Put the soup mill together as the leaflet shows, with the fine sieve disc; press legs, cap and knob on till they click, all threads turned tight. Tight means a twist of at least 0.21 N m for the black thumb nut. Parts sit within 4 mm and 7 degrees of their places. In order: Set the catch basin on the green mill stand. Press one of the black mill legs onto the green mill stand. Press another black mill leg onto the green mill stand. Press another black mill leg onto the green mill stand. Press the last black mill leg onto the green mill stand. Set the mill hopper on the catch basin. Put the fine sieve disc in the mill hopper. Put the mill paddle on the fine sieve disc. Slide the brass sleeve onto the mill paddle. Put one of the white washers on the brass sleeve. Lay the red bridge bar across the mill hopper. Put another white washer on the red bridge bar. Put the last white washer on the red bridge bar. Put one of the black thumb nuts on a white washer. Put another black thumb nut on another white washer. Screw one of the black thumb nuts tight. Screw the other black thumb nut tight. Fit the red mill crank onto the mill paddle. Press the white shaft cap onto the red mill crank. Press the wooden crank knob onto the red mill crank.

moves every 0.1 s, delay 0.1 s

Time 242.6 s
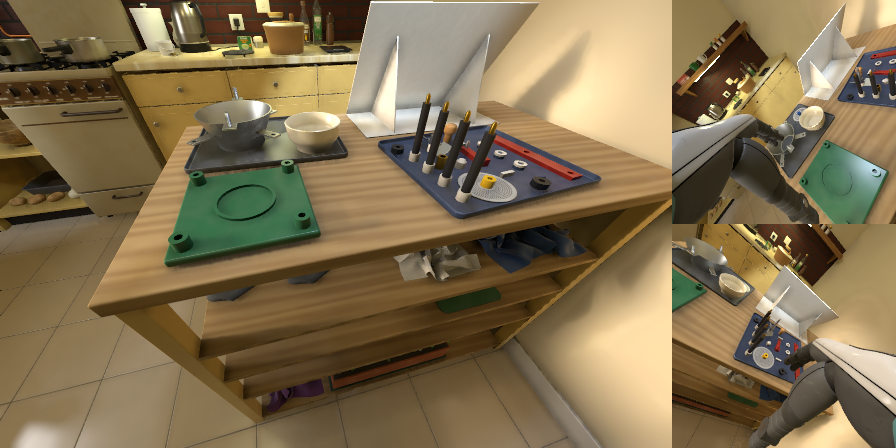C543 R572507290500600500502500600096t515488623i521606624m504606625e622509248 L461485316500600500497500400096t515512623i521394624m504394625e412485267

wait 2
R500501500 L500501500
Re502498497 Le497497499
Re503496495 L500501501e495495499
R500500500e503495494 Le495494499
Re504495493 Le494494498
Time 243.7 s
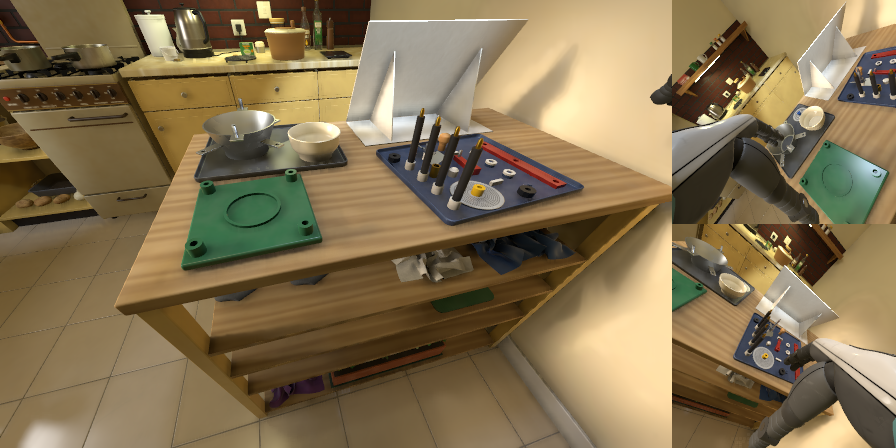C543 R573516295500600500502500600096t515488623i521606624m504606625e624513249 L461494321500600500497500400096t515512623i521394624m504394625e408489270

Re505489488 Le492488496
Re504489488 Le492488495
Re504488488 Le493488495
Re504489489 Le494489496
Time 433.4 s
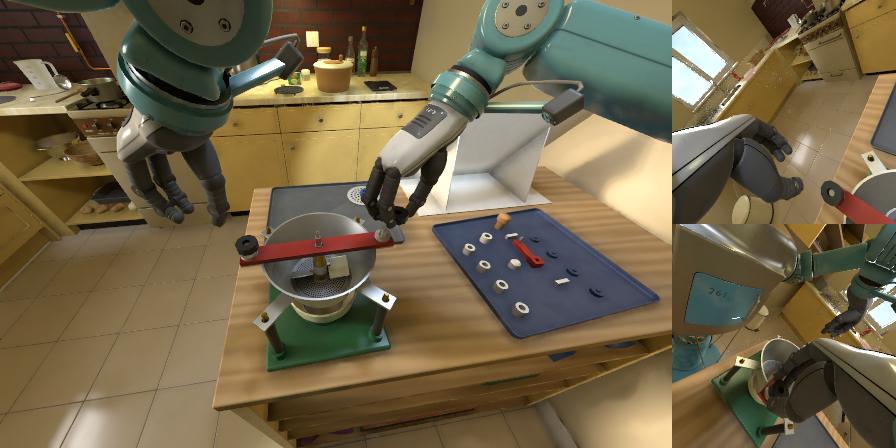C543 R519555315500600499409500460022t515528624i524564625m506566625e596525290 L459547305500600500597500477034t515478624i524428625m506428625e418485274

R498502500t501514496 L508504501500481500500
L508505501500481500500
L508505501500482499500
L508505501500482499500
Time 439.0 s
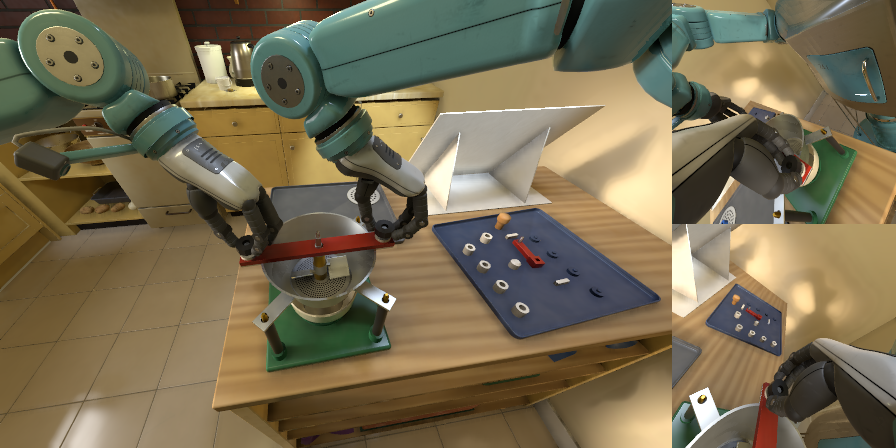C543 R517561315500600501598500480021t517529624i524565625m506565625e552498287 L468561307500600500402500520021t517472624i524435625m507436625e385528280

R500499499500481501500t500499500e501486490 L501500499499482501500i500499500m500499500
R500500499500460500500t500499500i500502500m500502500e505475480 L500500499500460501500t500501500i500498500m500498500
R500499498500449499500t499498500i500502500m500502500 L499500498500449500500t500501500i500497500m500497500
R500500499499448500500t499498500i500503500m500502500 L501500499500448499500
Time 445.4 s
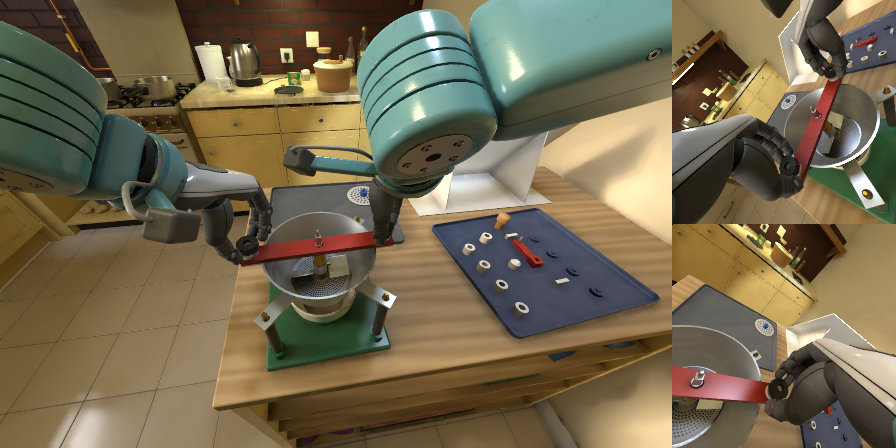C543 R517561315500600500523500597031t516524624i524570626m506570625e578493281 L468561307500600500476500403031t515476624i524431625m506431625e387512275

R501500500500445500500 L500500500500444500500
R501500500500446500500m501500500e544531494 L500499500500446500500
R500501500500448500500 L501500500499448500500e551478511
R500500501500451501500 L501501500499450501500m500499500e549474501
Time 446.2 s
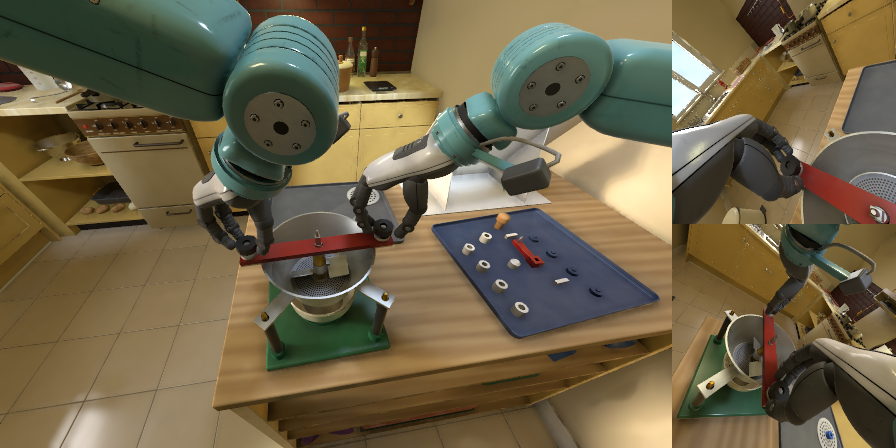C543 R517561315500600499404501529031t515524624i524570626m507570626e606521282 L469561307500600500596500472031t515476624i524430625m506430625e426489282

R500500500500446500500 L500500499500447500500e532490492
R499501499500466500500t500505500i500493500m500497500 L500501499500468500500t500495500i500504500m500504500e527487486
R500501499501508500500t500501500i500497499m500498499 L500499500501510500500t500500499i500499500m500504500e501495494
R501500499501541499500t500509497i499496498m500496498 L501499499500542500500t500495499i499501500m500503499
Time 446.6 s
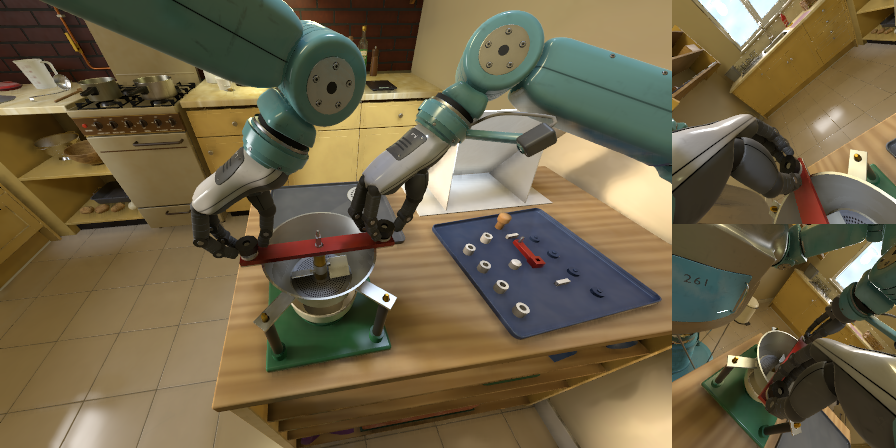C543 R517561315500600499404500473023t516527625i524563626m507566626e598530290 L469561307500600500596500527024t515472625i524433625m506433625e439485278

R500500500501552500500t501515496i499494498m499493497 L500499500500552500500t501489497i499505499m500505498
R500500500501553501500t502517495i498492498m499491497 L500500500500552500500t501482495i499509498m500506497
R500499500500551501500m499491497 L500500500500551500500t501484496
R500499500500550500500m500490497 L500500500500550500500i499509498m500506498e457512502
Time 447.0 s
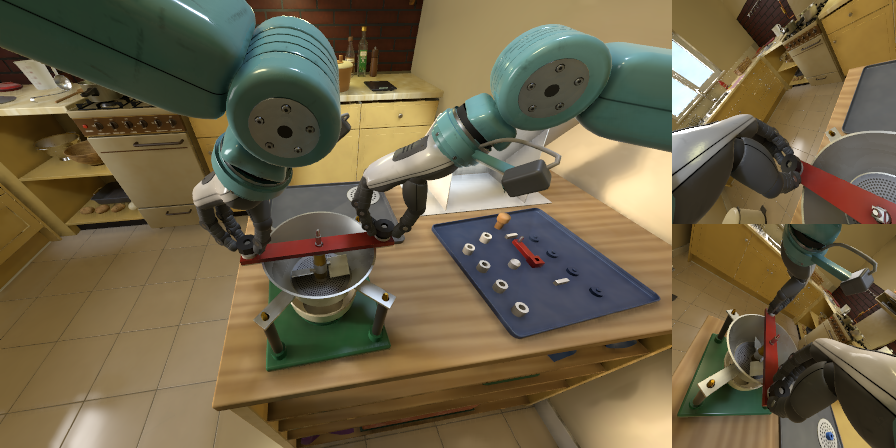C543 R517562315501600500411501545021t515529624i524563626m506567626e606523283 L468561307500600500589500455021t516470624i524433625m506435625e430484277

R500500500500552500500i499491497 L500500501500551500500t501485496
R500500500501553500500 L500500501500552499500
R500499500501555500500e462467508 L501500501500554499500
R500499500500556500500 L501500501500555500500
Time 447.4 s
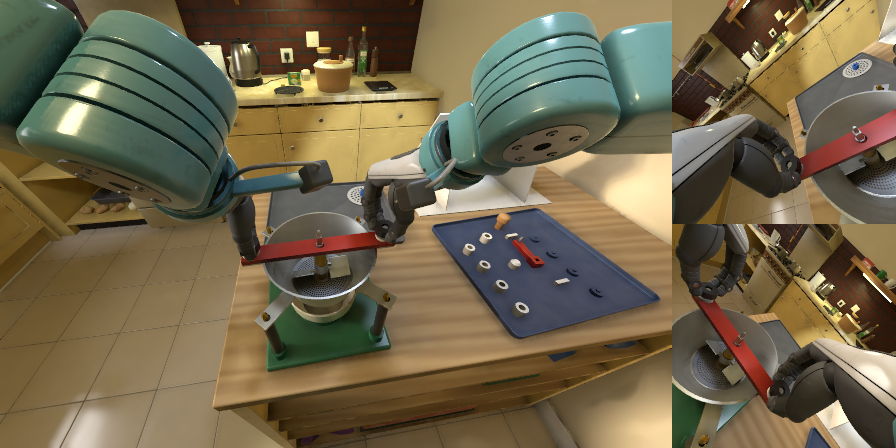C543 R517562315500600499466501594020t515529624i524562625m507567626e600512282 L468561307500600500533500406021t515470624i524434625m506435625e410490276

R501499499500556499500e447472509 L501500500500555500500
R501499499500555499500 L501500500500555500500e453540484
R501499498500553499500 L501500500500552500500
R501499498500550499500 L501500500499549500500
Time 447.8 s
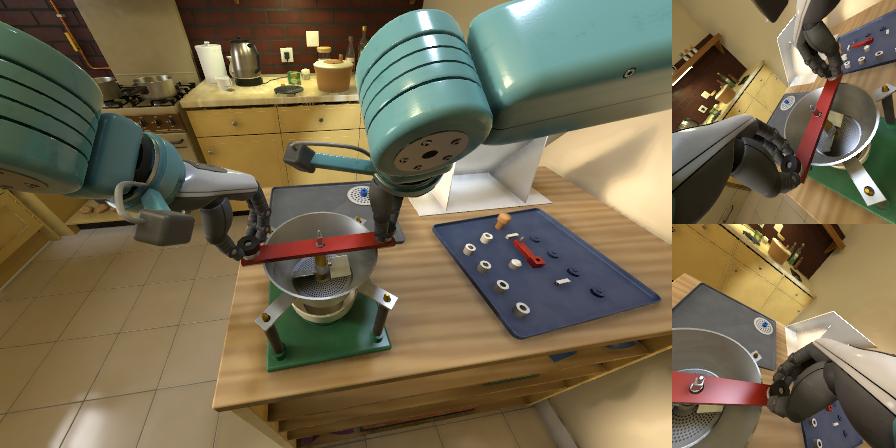C543 R517562315499600499545501589020t515529624i525563625m507567626e580500285 L468561307500600500455500411021t514470624i524434625m506435625e387505270

R501500498500548499500e457491501 L502500500499548500500
R500500497500548499500e457485493 L502500499500549499500e493534511
R500499497500550499500e458484489 L502500499500550499500e501538522
R500499498500553500500 L501500499499552500500
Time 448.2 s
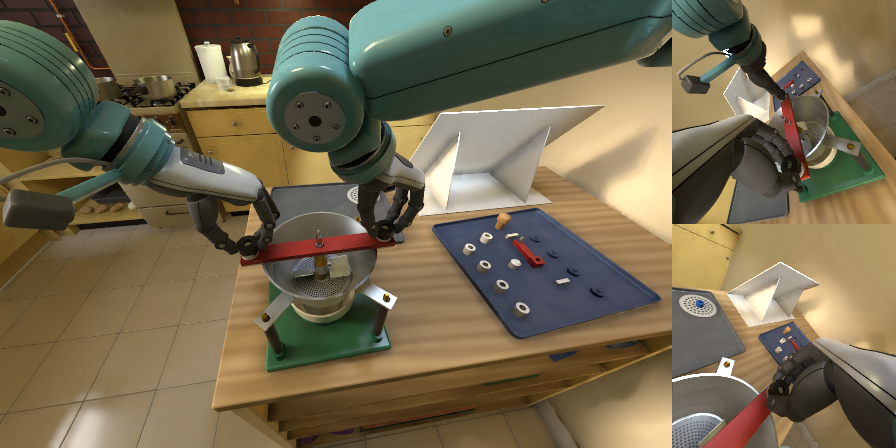C543 R517562316500600500592500538020t516530624i525563625m507566626e562496286 L468561307500600501407500462021t514471624i524434625m506436625e380519270

R500499498500552500500e480515510 L502500499499552500500
R500500498500533500500 L502500499499534500500
R500499498499512500500 L502500499499513500500
hold
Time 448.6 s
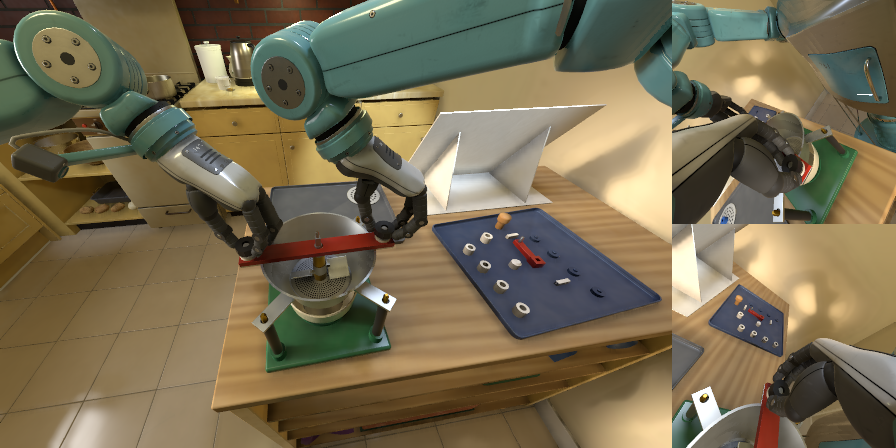C543 R517562315500600501598500481020t516529624i525563625m507566626e552498287 L468561307500600500402500519021t516471624i524434625m506436624e384528279

hold
R499499499500499500500t499512497i498494498m499493497 Lt500487496i499506498m500503499
R499499499500494500500t500504499i499498499m500497499 L501500498499495500500t500496499i500502500m500501500
R499499499500475501500t500499500i500501500m500501500e502483487 L501500499499475501500t500501500i500499500m500499500
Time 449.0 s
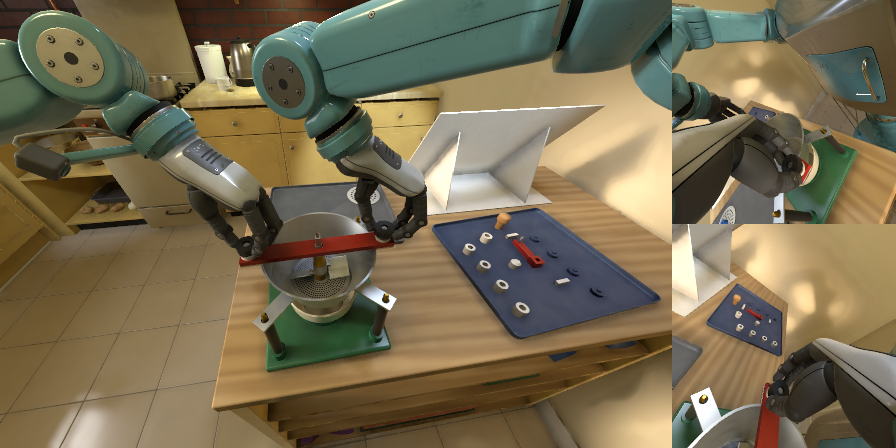C543 R517562316500600501598500481021t517529624i524563625m507566626e552499287 L468561307500600501402500519021t516472624i524434625m506436625e385528280

R500499499500456501500t500499500m500501500e509474480 L501500499499455501500t500501500i500498500m500499500
R500499498500448500500t500498500i500501500m500502500 L501500498500449500500t501501500i500498500m500498500
R500500499500449499500t499498500i500502500m500502500 L501500498500450499500t501501500i500497500m500497500
R501500500500451500500t499496500i500503500m500504500 L501500499500451500500t501502500m500497500
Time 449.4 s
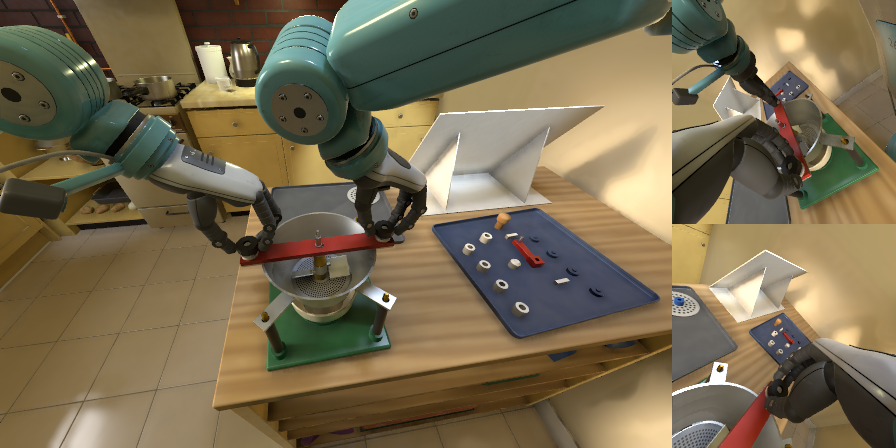C543 R517562315500600500591500542026t518526624i525566626m507568626e557491282 L468561307500600500409500459026t516474625i524432625m506434625e380524273

R500500500500452500500 L500500500500451500500
R500500500500450500500t500499500i500502500 L501500500500449499500t501502500
R501500500499447500500t499500500i500502500m500500499 L501500500500446499500t500501500e532465516
R501500500499445500500i499501500 L501500501500444500500m500499500
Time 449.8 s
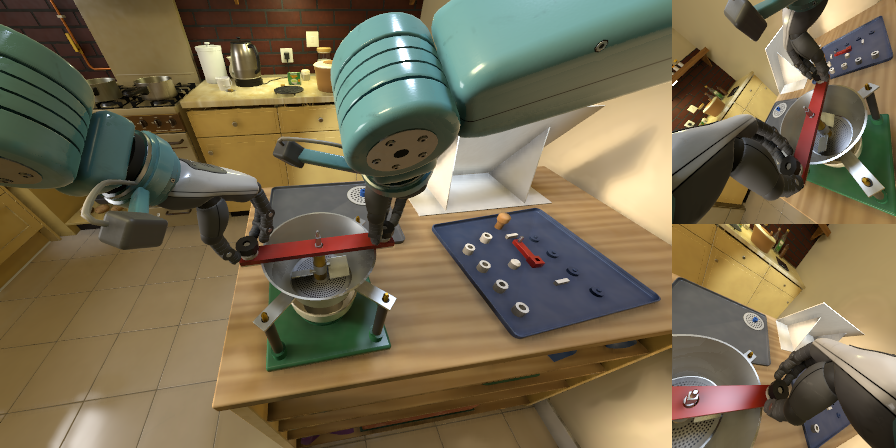C543 R516562315500600500539500592032t517524624i525569626m507571626e573492281 L468562307500600500460500408031t516476625i524430625m506431625e384516273

R501500500500445500500m500499500 L501499500500443500500t499500500e552462521
R501501500500445501500t499500500 L501500500500444500500
R501500501499447501500e543532494 L500500500500446500500e554474514
R501500501500449500500 L501500500499448500500e550477508
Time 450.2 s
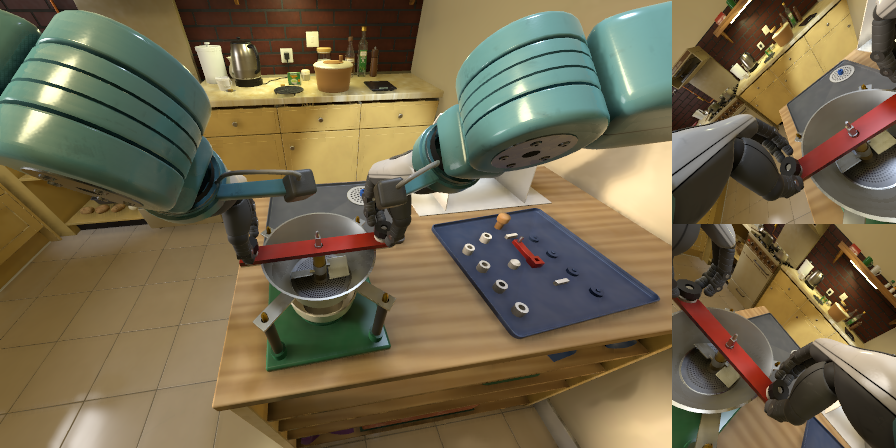C543 R517562315500600499460501592031t516524624i524570626m507570626e596502279 L468561307501600500539500408031t515477625i524430625m506430625e403501282

R500500501500451500500 L500500500499451500500e546478501
R500500501500453500500e513542512 L500500500500452501500e543477495
R500500501500451500500e503552521 L500500500500451501500e541480493
R501502501500448500500t500501500i500498500m500498500 L501500501500449500500t500498500i500502500m500501500e537486494
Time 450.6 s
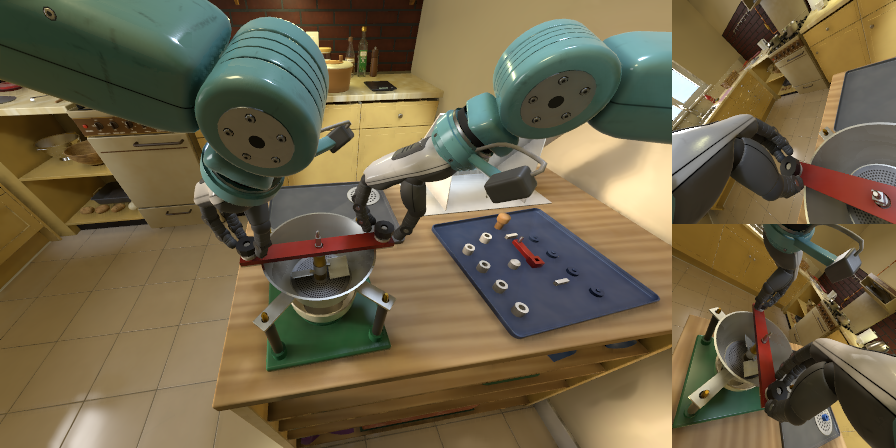C543 R517561315501600500410501543031t515524624i524570626m507570626e606516280 L468561307500600500591500458031t515477625i524430625m506430625e423491283

R500501501500446500500t500505500i500494500m500494500 L500500501500447500500t500494500i500506500m500504500e529494498
R499500500500446500500i500494500 L499501499500447500500e534489490
R499500500500474500500t500504500i500499499m500494499 L500501500500475500500t500494500i499506500m500505500
R501500499501518500500i500497499m500498499 L501499500500519500500t500499500i499501500m499500500e494497497
